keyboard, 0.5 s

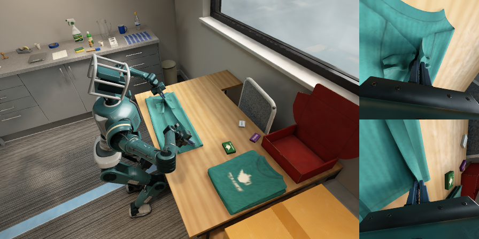R 6 1000 869, 62 76 20, 72 -65 23, 4. L -207 978 1364, 32 94 12, 89 -34 29, 4. Base. Camera 1820, -5 67 74, 100 8 0

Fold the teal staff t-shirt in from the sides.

R> a4 f14 s1 i1 l4 x4 L> a6 f28 s2 i1 l2 x2
